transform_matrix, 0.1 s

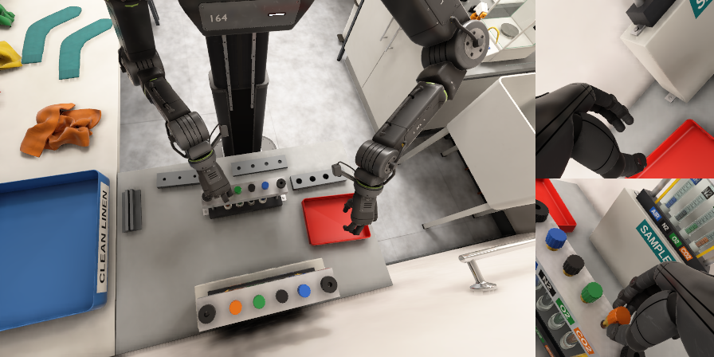R 370 -117 191, 1 0 -100, 94 34 1, 14, tips 13 25 104, 20 52 105, 5 51 105, -9 36 47, -18 35 43. L 511 204 193, 0 0 -100, -99 17 0, 34, tips 13 -16 104, 20 -63 106, 6 -63 105, -9 -34 55, -18 -33 50. Base. Camera 591 -86 829, -34 14 -93, 20 98 8
right matrix: -0.344 0.939 0.006 0.370 0.939 0.344 0.002 -0.117 0.000 0.007 -1.000 0.191; gripper: 0.014; thumb: 0.013 0.025 0.104; index: 0.020 0.052 0.105; middle: 0.005 0.051 0.105; ring: -0.009 0.036 0.047; little: -0.018 0.035 0.043
left matrix: -0.170 -0.986 0.000 0.511 -0.986 0.170 -0.002 0.204 0.002 0.000 -1.000 0.193; gripper: 0.034; thumb: 0.013 -0.016 0.104; index: 0.020 -0.063 0.106; middle: 0.006 -0.063 0.105; ring: -0.009 -0.034 0.055; little: -0.018 -0.033 0.050
base: 0.000 0.000 0.000

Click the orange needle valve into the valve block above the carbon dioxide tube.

right matrix: -0.344 0.939 0.008 0.370 0.939 0.344 0.009 -0.117 0.006 0.010 -1.000 0.184; gripper: 0.000; thumb: 0.014 0.038 0.101; index: 0.019 0.046 0.103; middle: 0.005 0.045 0.102; little: -0.018 0.035 0.042
left matrix: -0.170 -0.986 0.000 0.510 -0.986 0.170 -0.002 0.204 0.002 0.000 -1.000 0.193; middle: 0.005 -0.063 0.105; little: -0.018 -0.033 0.049
